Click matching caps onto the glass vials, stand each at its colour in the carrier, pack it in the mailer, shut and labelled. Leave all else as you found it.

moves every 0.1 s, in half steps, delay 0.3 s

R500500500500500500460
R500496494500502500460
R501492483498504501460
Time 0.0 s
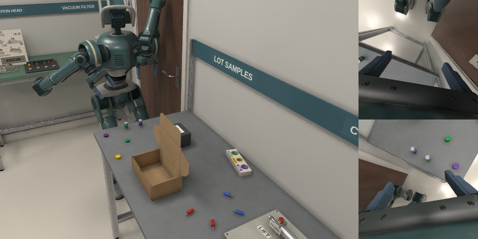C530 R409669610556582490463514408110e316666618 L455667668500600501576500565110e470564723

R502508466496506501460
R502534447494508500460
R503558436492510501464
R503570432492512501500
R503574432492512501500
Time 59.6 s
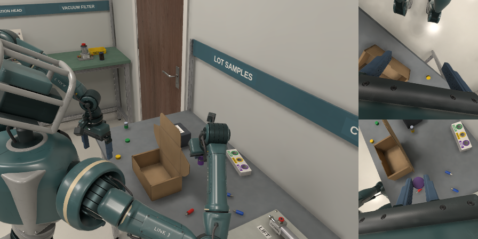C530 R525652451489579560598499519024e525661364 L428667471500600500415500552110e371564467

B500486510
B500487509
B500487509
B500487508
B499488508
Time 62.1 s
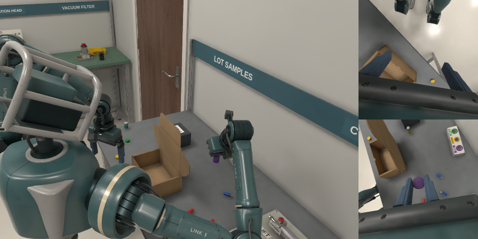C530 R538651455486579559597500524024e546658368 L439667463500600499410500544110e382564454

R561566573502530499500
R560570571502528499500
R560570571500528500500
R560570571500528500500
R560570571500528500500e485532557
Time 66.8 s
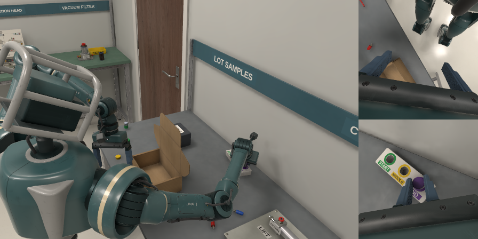C530 R581707511526579556591500458024e534673414 L449666451513596474404519519110e376589493

L530482547477448486500e460598546
L523484560477444488500e453600538
L517490574475438489500e450600527
L512496589474432491500e447600517
L501504601473428494500e446596507
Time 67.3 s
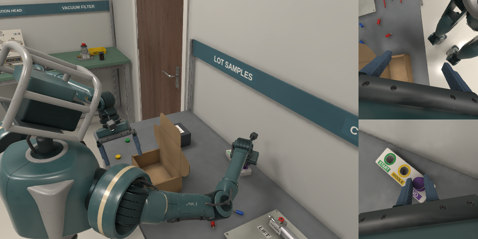C530 R581707511526579556591500458024e534673414 L457661459537587468408530475110e366615506

L489514611473424496500e439594499
Re498502501 L475522619474422498500e438588488
L462530623474420498500e433580480
L447538624475418500500e435570473
L431542621475418502500e437558468
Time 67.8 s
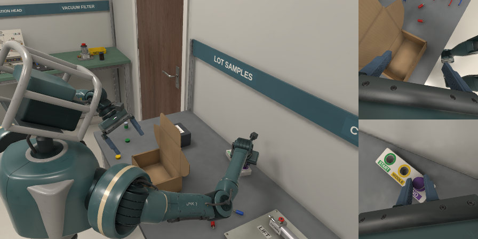C530 R581707511526579556591500458024e534673414 L457662485560578481446522419110e351640508

L419546616478420503500e438550463
L409548611480420504500e442540462
L401550603485422505500e443530459
L393546593487426506500e447522460
L390542581491430505500e449516460
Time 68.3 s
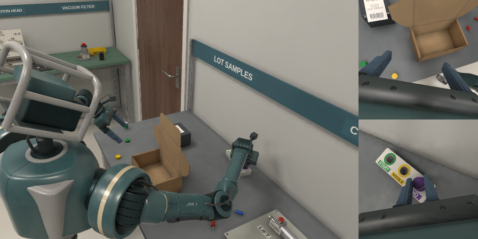C530 R581707511526579556591500458024e534673414 L440673517563577511517501401110e334655499

L390536571493436504500e454510462
L393530559496440506500e462506466
L399522551500444506500e465498469
L406518542502450506500e468494472
L417512535501458504500e473494475
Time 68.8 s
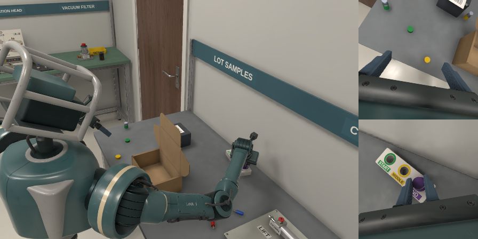C530 R581707511526579556591500458024e534673414 L411683539543582539573494432110e320659488

L425508528503464503500e478496478
L436504523504468505500
L449502516504474505500
L461500515503480503500
L473500509503486501500
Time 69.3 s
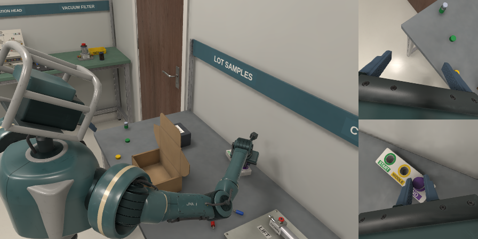C530 R581707511526579556591500458024e534673414 L388687549521582554594498467110e313657482

L485500505
hold
hold
hold
hold
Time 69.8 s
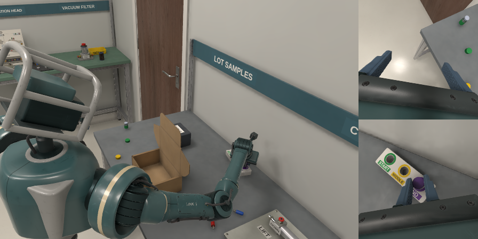C530 R581707511526579556591500458024e534673414 L380687552512581558598500480110e311655480

hold
hold
L503502501
hold
hold
hold
R500500500500500500500
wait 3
R500500500500500500516
hold
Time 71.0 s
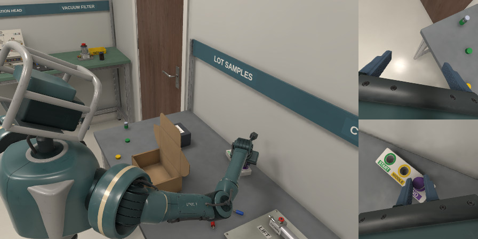C530 R581707511526579556591500458024e534673414 L380687552512581557598500480110e312655481

hold
hold
R500494500
R499474498498500501500
R492452494
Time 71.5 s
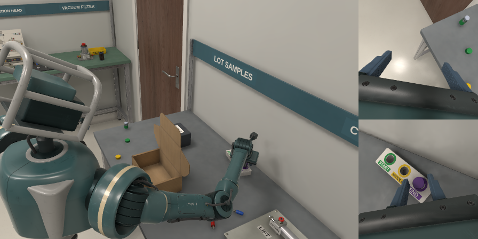C530 R581707511526579556591500458040e534673414 L380687552512581557598500480110e312655481

R476440491
R456432489500500500503
R441424485
R427420483499502503500
R422418481
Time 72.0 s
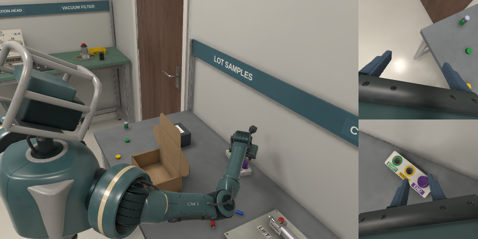C530 R577694509526579555591500458043e536671412 L380687552512581557598500480110e312655481

R419420484
R417422484500500500500e499490515
R417422484
R415422485
R414424488e502460527
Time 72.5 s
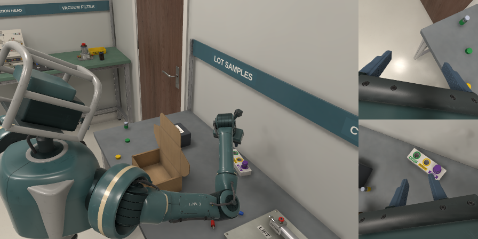C530 R556673505526580555590500457043e538668411 L380687552512581557598500480110e312655481

R410426489e511440522
R410428489498498501500e513424521
R411430491e509418522
R408432494498496501500e500416527
R405436497498494501500e493414530
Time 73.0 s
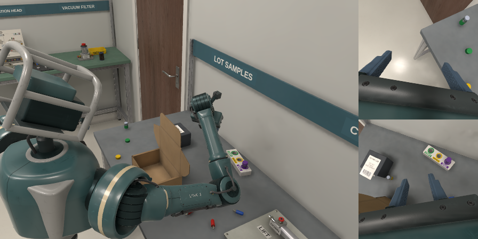C530 R533653502526580555590500457043e539656417 L380687552512581557598500480110e312656481

R401440500501492502500e488412527 Le497492499
R399444505501490502500e481412527
R397452512498486501500e472416530
R393462521498484501500e463426535
R391480528500480500500e456442539
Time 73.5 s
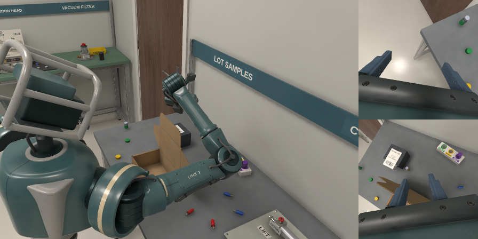C530 R508636501523580556593500462043e537633425 L380687552512581557598500480110e311655481

R391500535500478500500e451466545
R395518540501478502500e447494552 L500500500
R401538544501478502500e451516551
R410556546501480502500e454524546
R419570543500484500500
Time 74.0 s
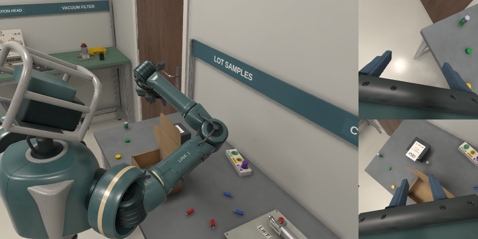C530 R479632510513580558598500479043e525620436 L380687552512581557598500480110e311655481

R427580536500486500500
R434588531501490502500
R440592528501494502500
R443596525
R447598523500498500500
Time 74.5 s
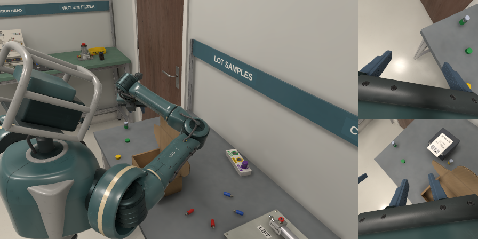C530 R458651521504581559600500493043e514629447 L380687552512581557598500480110e311655481

R450600520
R453600517
R454602515500502500500
R456602514
R460604513501504502500
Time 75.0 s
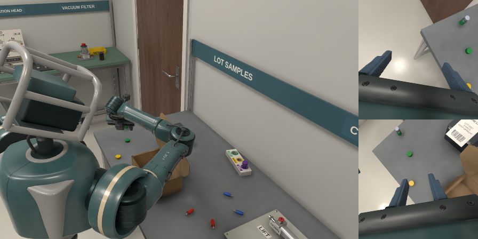C530 R444678527504581559600500494043e504642453 L380687552512581557598500480110e311655481

R466596511
R477578507
R486552502500502500500
R494524500
hold
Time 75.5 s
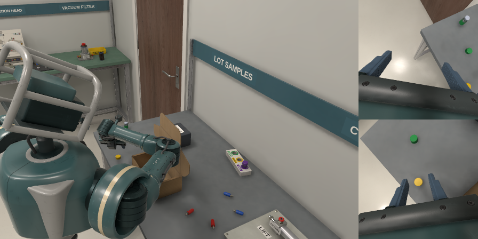C530 R434704530505581559600500492043e493655455 L380687552512581557598500480110e311655481

hold
R502516506
R502532512502500499500
R502536512
R502530508
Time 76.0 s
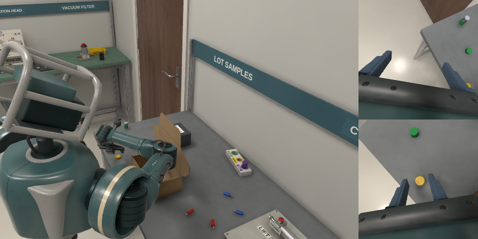C530 R434708530505581559600500491043e491657455 L380687552512581557598500480110e311655481

R501526502
R500522500
R498512501
hold
hold
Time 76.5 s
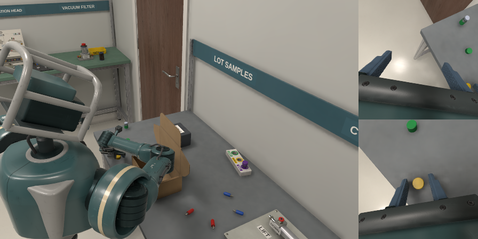C530 R434716532506580559600500491043e489661454 L380687552512581557598500480110e311655481

R500502500500500500460
R500502500500500500460
R498502501500498500460
R496502501501498502467
hold
R500502500
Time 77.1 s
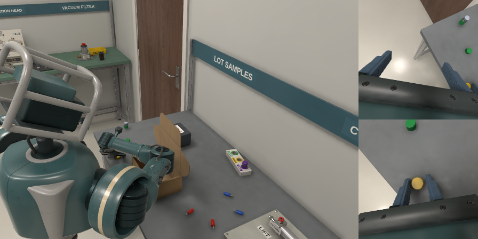C530 R434716532506580559600499491024e489661454 L380687552512581557598500480110e311655481

hold
hold
R503476501
R506448504498498501500
R514420517500492500500
R524408528499486498500
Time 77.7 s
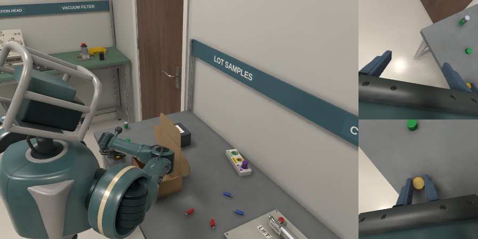C530 R434715532505580560600500491024e490660454 L380687552512581557598500480110e311655481

R533402538499482498500
R541404542500480500500
R549408541500480500500
R555412539500482500500
R562416537500484500500
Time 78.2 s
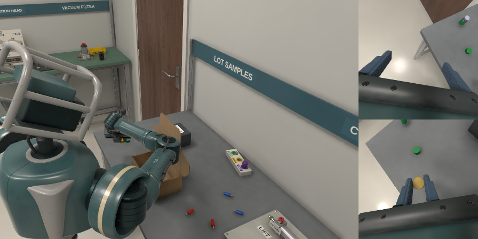C530 R441691540498580559600500504024e496648455 L380687552512581557598500480110e311655481

R568420535502486499500
R577426532502488499500
R584432528500490500500
R591440521500492500500
R595448514500494500500
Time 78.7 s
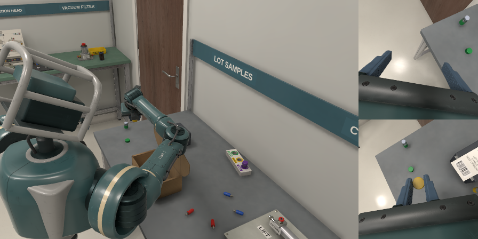C530 R458669549489580559598500519024e502638454 L380687552512581557598500480110e311655481

R602458505500496500500
R607468493500496500500
R607482480502496499500
R605498467499496498500
R595514451
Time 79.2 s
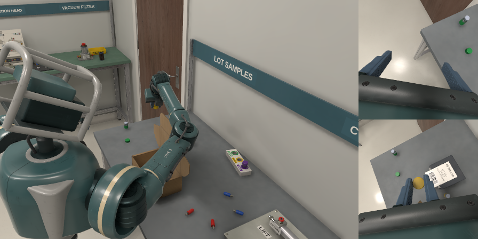C530 R484656551485580558597501524024e510632449 L380687552512581557598500480110e311655481

R588528440500498500500
R579540431500496500500
R569548426
R559552422498496501500
R554556420
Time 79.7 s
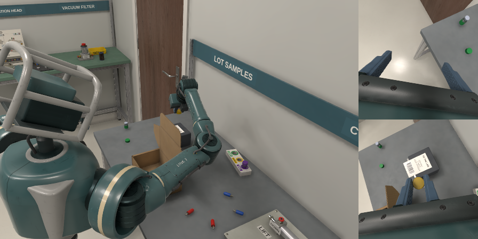C530 R509660537484580558596500527024e529638435 L380687552512581557598500480110e311655481

R552560418500496500500
R545562418500496500500
R541562418
R538560421498496501500
R529550434
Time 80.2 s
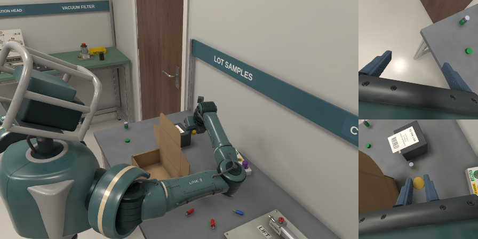C530 R523675516483580557595499530024e543648412 L380687552512581557598500480110e311655481

R519536454
R509520476
hold
hold
hold
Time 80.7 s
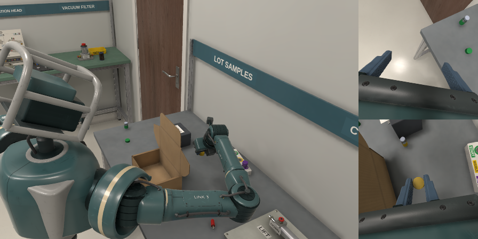C530 R530687500481581556595500532024e548652396 L380687552512581557598500480110e311655481

B502500505
B508501519
B517502537
R499502503500500500500 B523503551
B525503555
R500500500 B522503550
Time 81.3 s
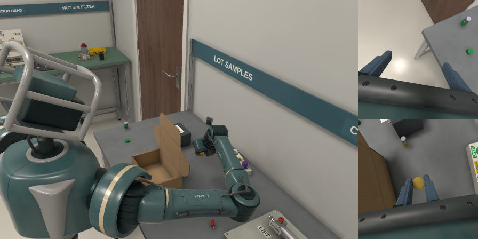C530 R527687506479580556594500535024e549652406 L375687552510581558599500484110e308655478

B515502535
B507501516
hold
hold
hold
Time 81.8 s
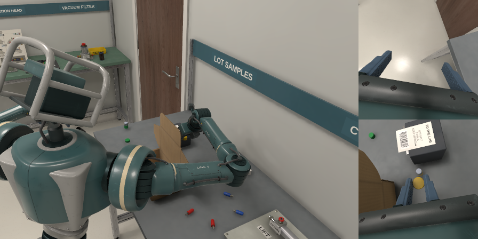C530 R510687534471581551587500550024e548652435 L353687554500581559600500500110e300655470

hold
hold
hold
R500518500
R500536500
R500554500
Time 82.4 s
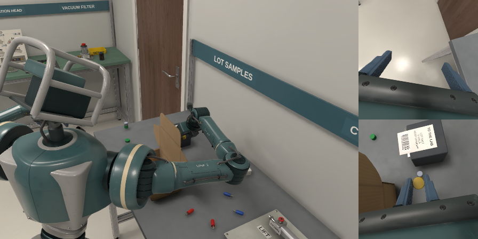C530 R510687533471580552587500550024e549652434 L353687554500581559600500500110e300655470

R500560500
R500554500
R500538500
R500518500
hold
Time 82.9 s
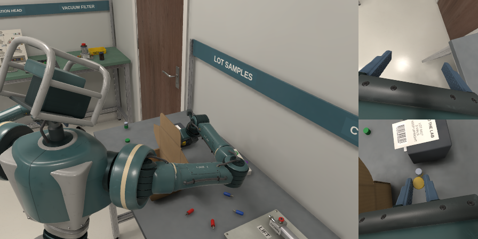C530 R510698533470581551587500550024e548656434 L353687554500581559600500500110e300655471

hold
R491504518
R479508534
R475512540501500502500
R479512534
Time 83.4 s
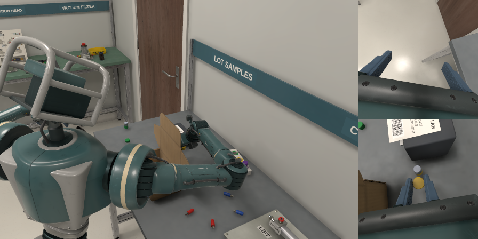C530 R510702534471581552587500550024e547657435 L353687554500581559600500500110e300655471

R488516521
R495518510
R499520503
R500522500
R499526498497500499500
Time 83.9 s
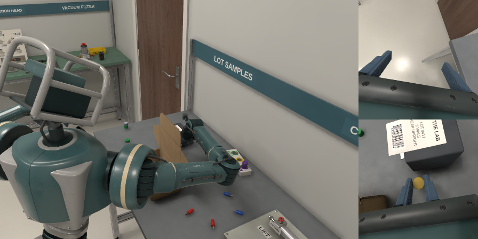C530 R505706542470580552587500550024e543660442 L353687554500581559600500500110e300655471

R498536494493500498500
R498548492491500497500
R499558490489500497500
R497560490
hold
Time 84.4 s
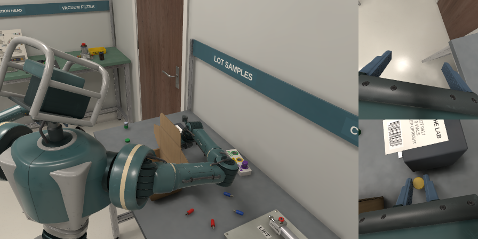C530 R505708542470580552587500549024e542661442 L353687554500581559600500500110e300655470

hold
hold
R500530494493500498500
R501502497498500501500
R506474498498502501500
